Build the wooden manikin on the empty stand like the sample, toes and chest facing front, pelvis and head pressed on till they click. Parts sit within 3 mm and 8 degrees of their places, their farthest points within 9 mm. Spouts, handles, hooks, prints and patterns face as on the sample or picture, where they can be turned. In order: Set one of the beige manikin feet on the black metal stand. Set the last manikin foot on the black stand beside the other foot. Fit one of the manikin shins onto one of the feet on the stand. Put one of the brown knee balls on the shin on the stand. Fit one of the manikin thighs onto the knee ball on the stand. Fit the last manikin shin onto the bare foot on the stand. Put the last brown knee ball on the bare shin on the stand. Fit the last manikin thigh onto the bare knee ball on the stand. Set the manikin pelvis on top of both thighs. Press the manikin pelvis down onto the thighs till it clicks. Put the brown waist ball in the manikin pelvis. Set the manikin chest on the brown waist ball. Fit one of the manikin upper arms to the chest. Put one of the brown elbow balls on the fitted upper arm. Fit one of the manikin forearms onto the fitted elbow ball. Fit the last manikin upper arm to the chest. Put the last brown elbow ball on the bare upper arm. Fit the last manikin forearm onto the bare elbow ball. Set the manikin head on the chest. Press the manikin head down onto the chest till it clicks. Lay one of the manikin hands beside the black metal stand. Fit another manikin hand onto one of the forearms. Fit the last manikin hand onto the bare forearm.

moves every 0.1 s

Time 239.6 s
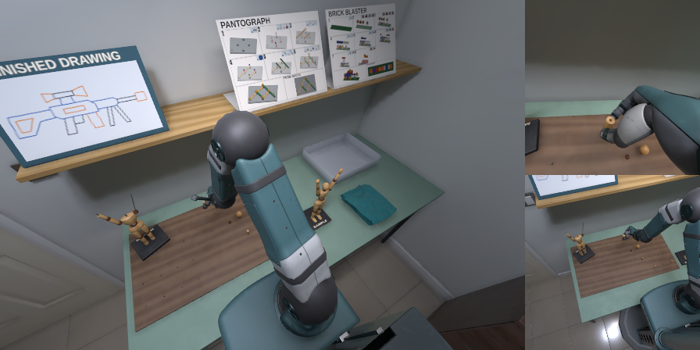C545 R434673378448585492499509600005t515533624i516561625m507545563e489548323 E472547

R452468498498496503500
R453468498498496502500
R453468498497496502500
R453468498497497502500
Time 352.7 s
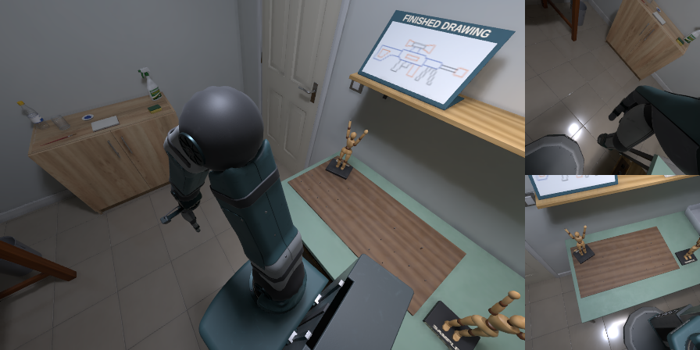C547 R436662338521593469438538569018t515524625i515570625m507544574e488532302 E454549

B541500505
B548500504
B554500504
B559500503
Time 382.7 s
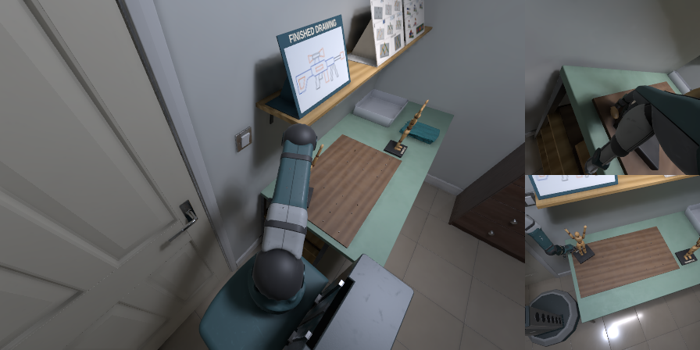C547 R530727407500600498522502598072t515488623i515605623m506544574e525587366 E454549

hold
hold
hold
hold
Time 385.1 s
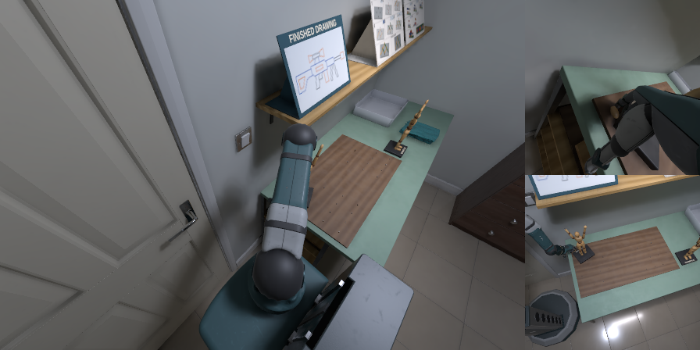C547 R530727407500600498522502598072t515488623i515605623m506544574e525587366 E454549

R501493501
R501489497500501500500
R501488492
R500492488
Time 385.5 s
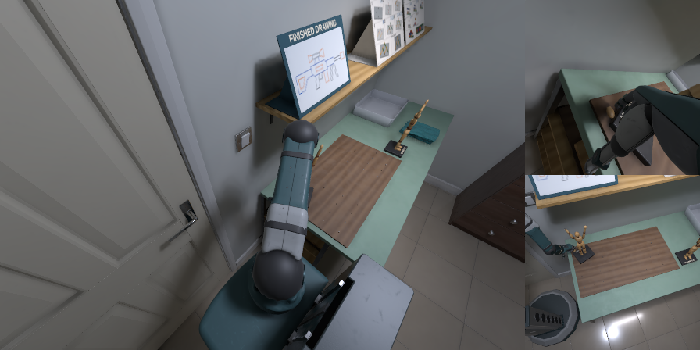C547 R530722405500600499522501597072t515488623i515605623m506544574e525583364 E454549

R500497487
R500501489
R500503493
R499504496
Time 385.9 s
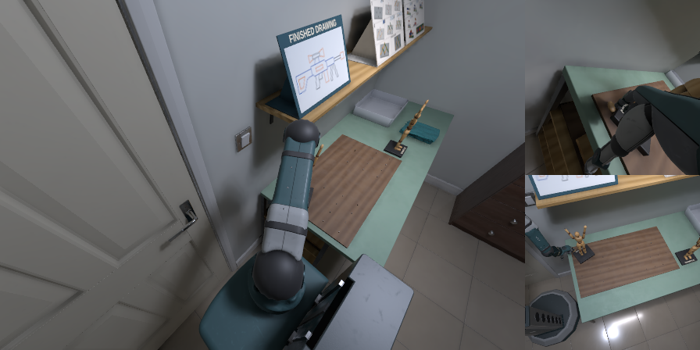C547 R530722401500600499523501597072t515488623i515605623m506544574e525582364 E454549

R500504499
R500503500
R500502500
hold
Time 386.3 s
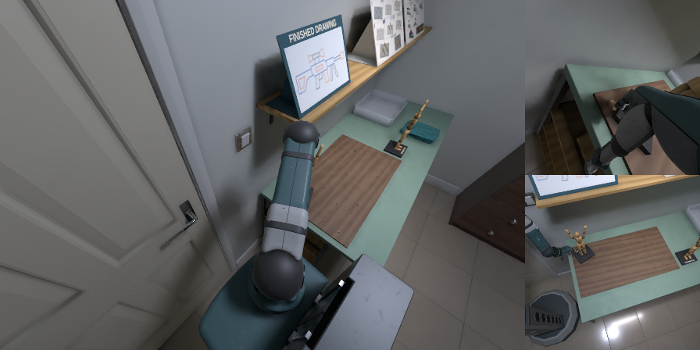C547 R530724401500600498523502597072t515488623i515605623m506544574e525583364 E454549

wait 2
R500500502
R499500503
R498500503
R498500503
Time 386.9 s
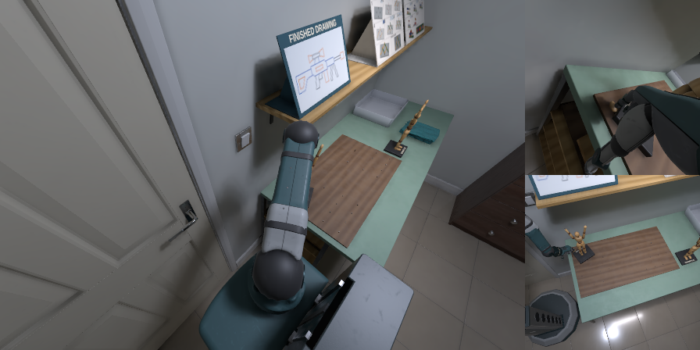C547 R530724401500600498522502597072t515488623i515605623m506544574e525583364 E454549

R498500504
R498500504500499500500
R498500504
R498500503
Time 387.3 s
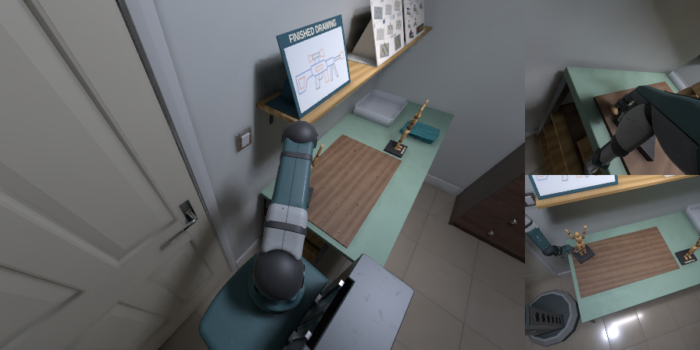C547 R529724403500600498522502598072t515488623i515605623m506544574e524584365 E454549

R499500502
hold
hold
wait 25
R501498499
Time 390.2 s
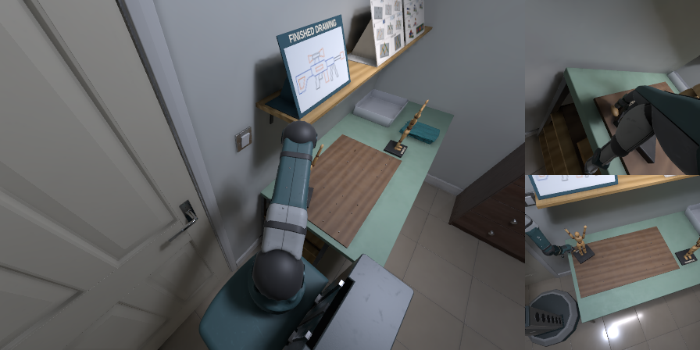C547 R529724404499600498521502598072t515488623i515605623m506544574e524584365 E454549

R503497498
R504498495500501500500
R504499493
R503501495500501500500
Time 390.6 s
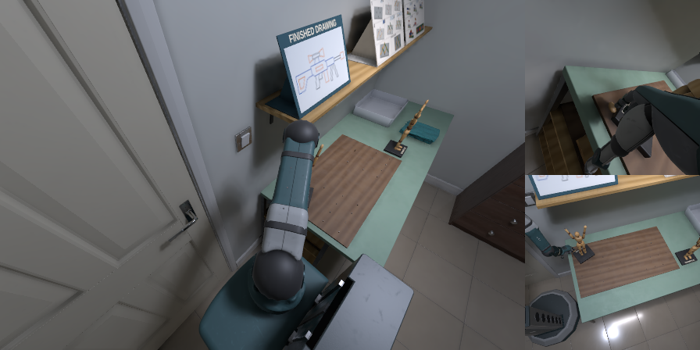C547 R530723402500600498523502597072t515488623i515605623m506544574e525583364 E454549

R501503498
R500503499
R500502500
R500501501
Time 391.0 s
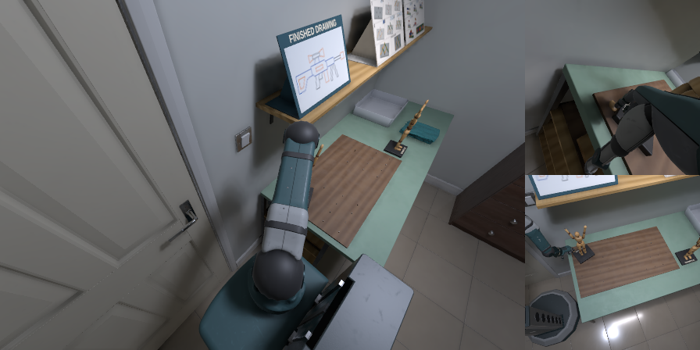C547 R530724401500600498523502597072t515488623i515605623m506544574e525584364 E454549

R499501502
R498501503
R498500504500499500500
R497500504i501499501
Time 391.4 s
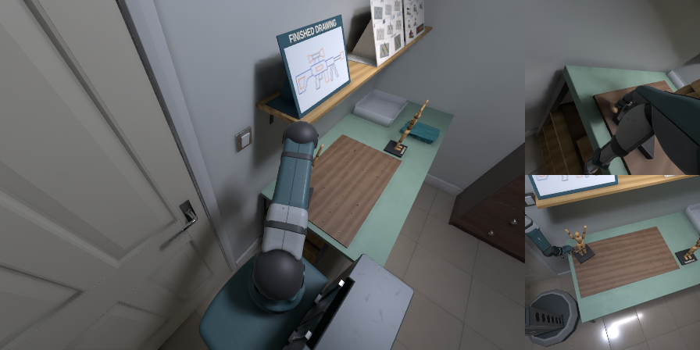C547 R530724403500600499522502598072t515488623i515606623m506544574e525584365 E454549

R497500503
R498501503500499500500i501498501
R498501503
hold
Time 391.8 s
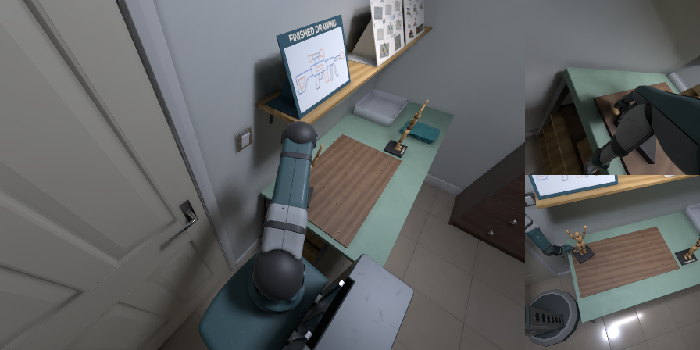C547 R529724404500600499521501598072t515488623i516605624m506544574e524584365 E454549

Ri500499500
R500500500
hold
hold
hold
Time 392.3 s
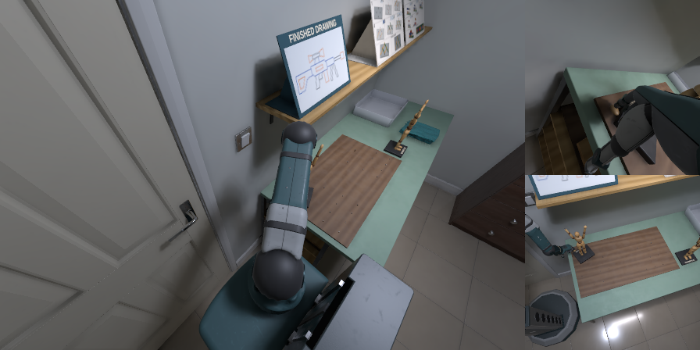C547 R529724404500600499521501598071t515488623i516605624m506544574e524584365 E454549

Ri499499500
Ri499498500
Ri500497500
Ri500496501
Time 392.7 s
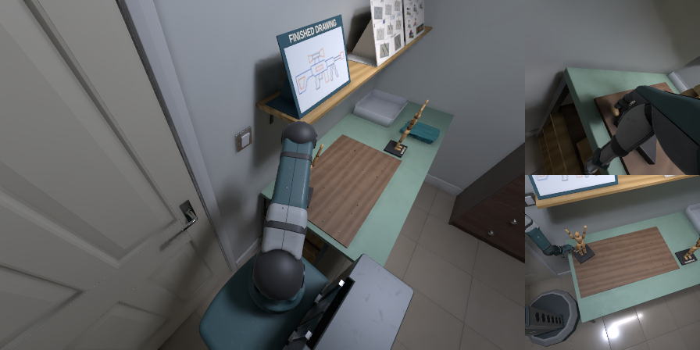C547 R529724404500600499521501598071t515488623i515603624m506544574e524584365 E454549

hold
Ri500497501
Ri500494502
Ri501493502
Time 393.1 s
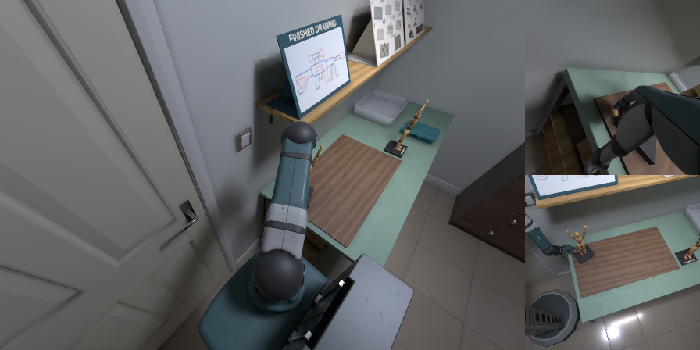C547 R529724404500600499521501598070t515488623i515601625m506544574e524584365 E454549

Ri501493502
Ri500494501
Ri500494501
hold
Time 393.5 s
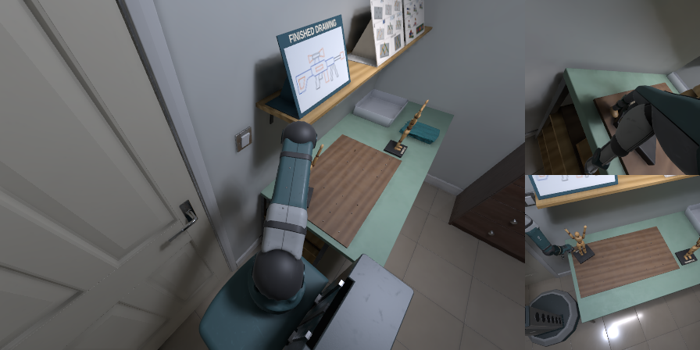C547 R529724404500600499521501598068t515487623i516598625m506544574e524584365 E454549

Ri500494501
hold
Ri500493501
hold
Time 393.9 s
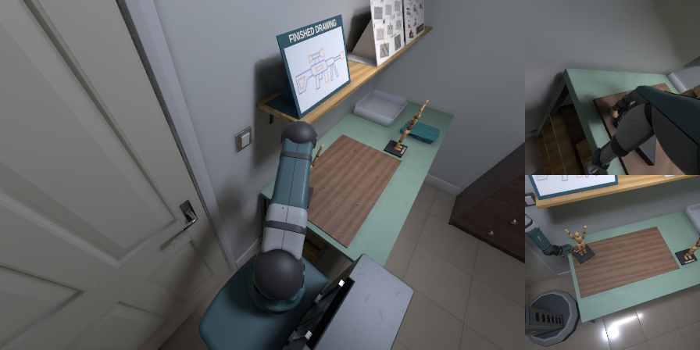C547 R529724404500600499521501598068t515487623i516597626m506544574e524584365 E454549

hold
Ri499493501
hold
hold
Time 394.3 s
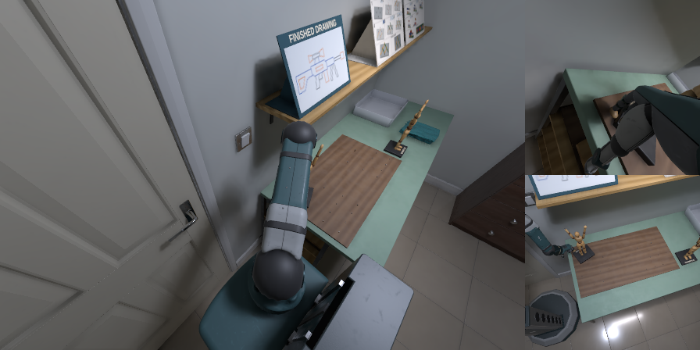C547 R529724404500600500521501598068t515487623i515597625m506544574e524584365 E454549

Ri500493502
hold
hold
hold
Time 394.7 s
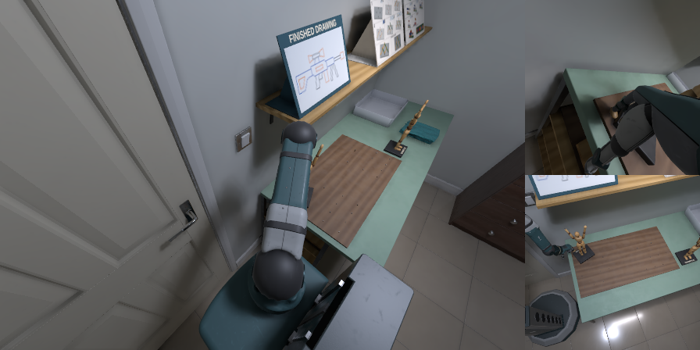C547 R529724404500600499521501598067t515488623i515595627m506544574e524584365 E454549

R499500500i501496500
R499499501i501497500
R500500505i501499500
R502501510i500504499
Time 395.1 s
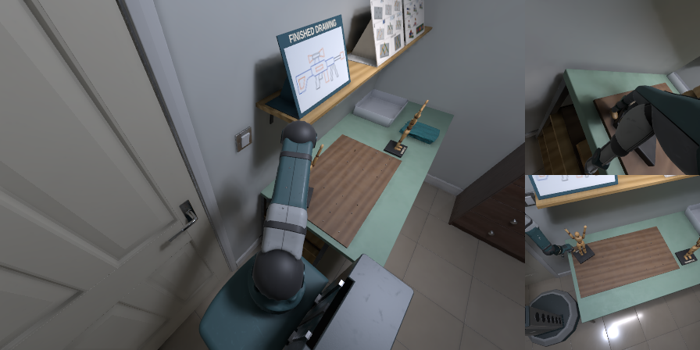C547 R529724405499600499521501598066t515487623i516593627m506544574e524584365 E454549

R502503510i500506499
R502506507i499507498
R501507503i499508498
R500506500i500507498
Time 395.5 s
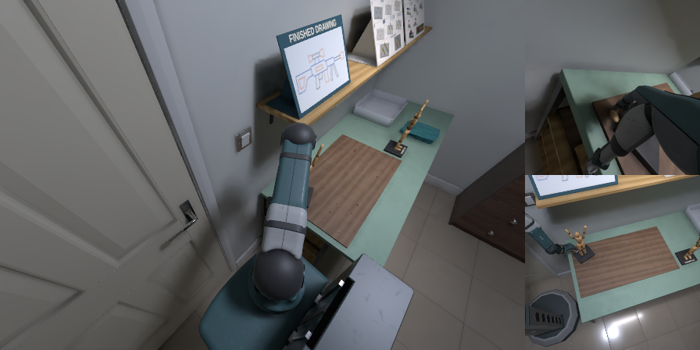C547 R529726408499600498521502598070t515488623i515601625m506544574e524586366 E454549

R499503499i500505499
R498501497500499500500
R497500497
R497500498
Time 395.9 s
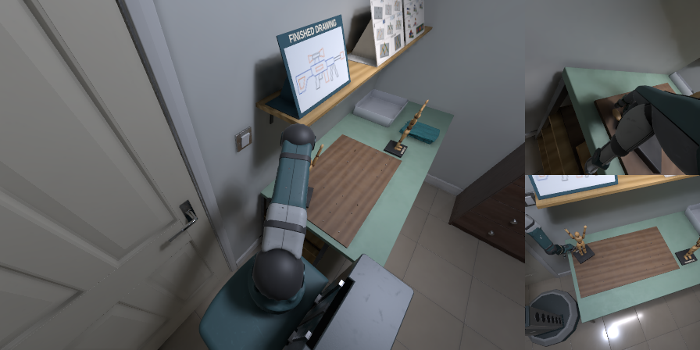C547 R529727407500600498520502598072t515488623i515606624m506544574e524587366 E454549

R497500498
R497500498
R497500498500499500500
hold
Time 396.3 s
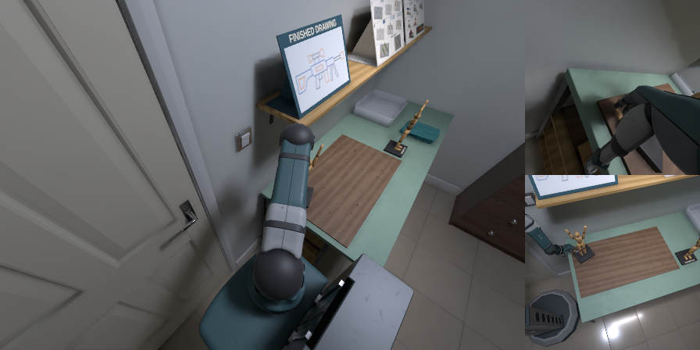C547 R527727406499600498520502598072t515488623i515606624m506544574e523587366 E454549

R499500499
hold
hold
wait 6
R504499505500501500500
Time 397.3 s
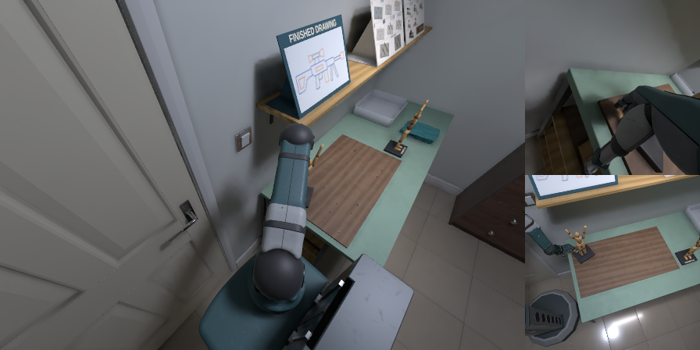C547 R527727406500600498519502598072t515488623i515606624m506544574e523587366 E454549

R508498510
R510498511500502500500
R511499509500502500500
R511500506500502500500
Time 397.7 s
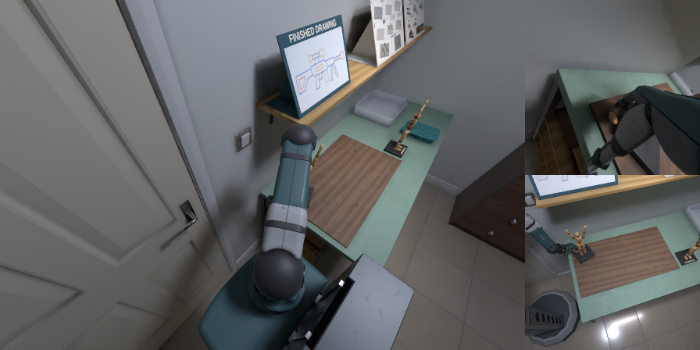C547 R531726410499600498522502598072t515488623i515606624m506544574e525587366 E454549

R511500504500502500500
R509500501500502500500
R506500499
R503500498
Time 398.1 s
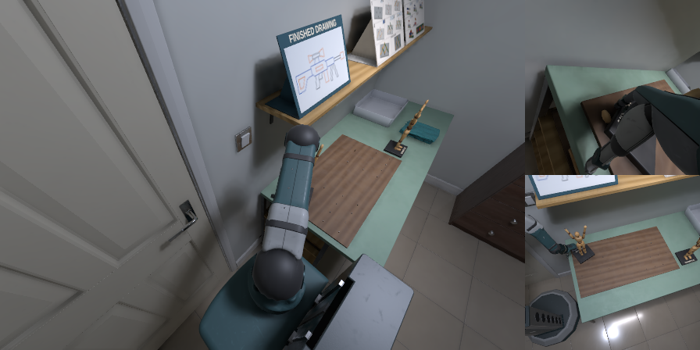C547 R534726411499600498524502597072t515488623i515606624m506544574e527587365 E454549

R503500499500501500500
R504500499
R504500498
R504500498500501500500
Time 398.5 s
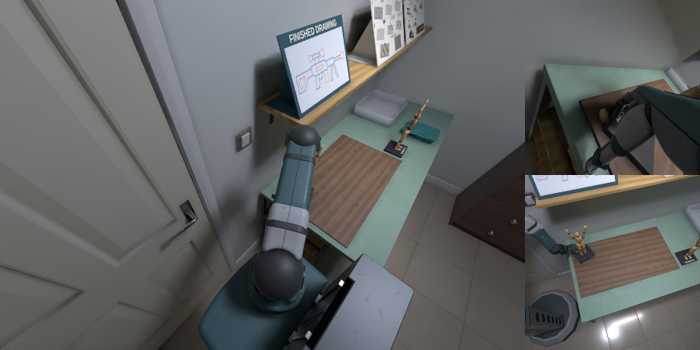C547 R535726411500600498525502597072t515488623i517606624m506544574e528587365 E454549

R505500498
R506500497i497499500
R507500497500502500500
R508500497
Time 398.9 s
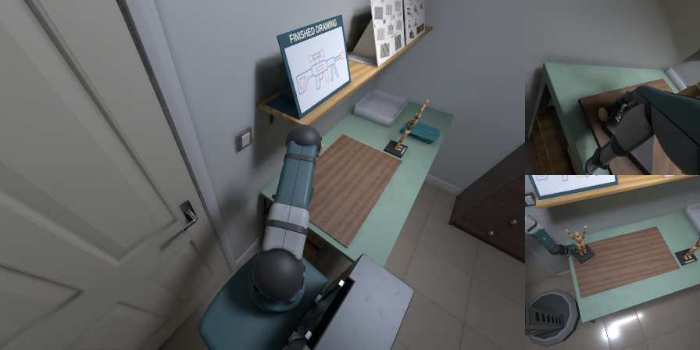C547 R536726410500600498525502597072t515488623i520607624m506544574e528587365 E454549

R508500497i494498500
R509500497i492498500
R509500497500503501500i491497500
Ri490497500
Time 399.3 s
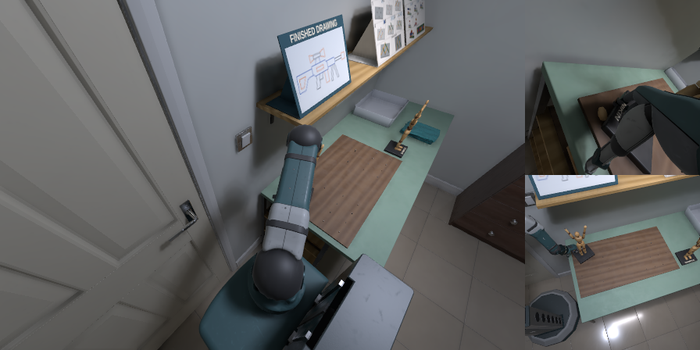C547 R537726410500600498526502597073t515488623i521607624m506544574e529587365 E454549

R509500497i490496500
Ri489496500
Ri488496500
Ri488495500
Ri488495500
R508500498500502500500i489495500
R504500499500501500500
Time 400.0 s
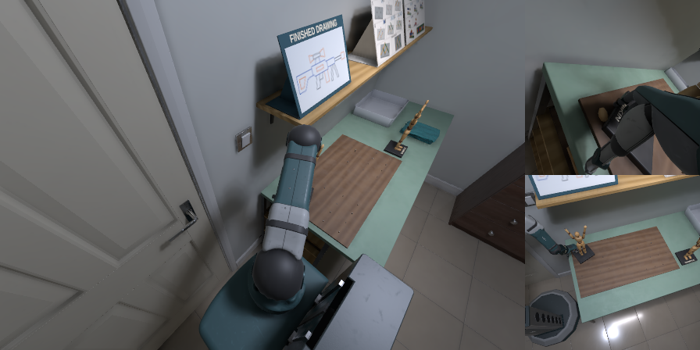C547 R536726410500600498525502597072t515488623i518606624m506544574e528587365 E454549

R501499500500501501500i489495499
R498499500500501501500i490494500
R497495500500500501500i493495500
R497491499500500500500i494495500
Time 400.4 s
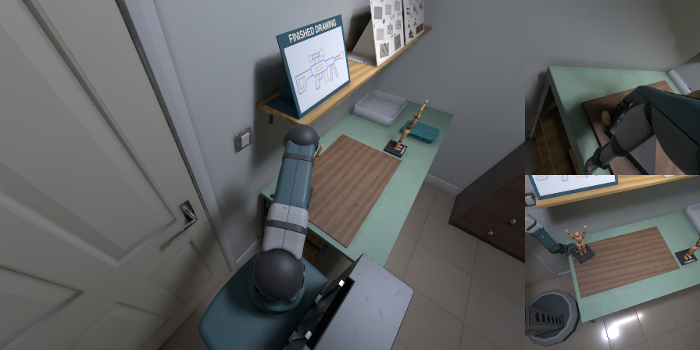C547 R533726411500600498523502597070t515488623i510602624m506544574e526586365 E454549

R496485496501500500500i495496500
R494480493501499500500i502502500
R495484493500499500500i504505500
hold
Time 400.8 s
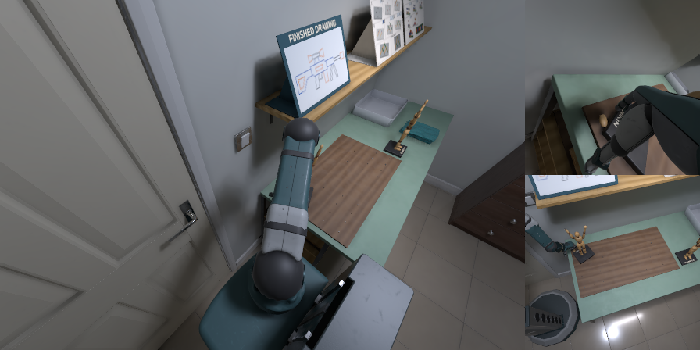C547 R531719409500600499522501598070t515488623i512603624m506544574e525580363 E454549

Ri503503500
hold
hold
hold
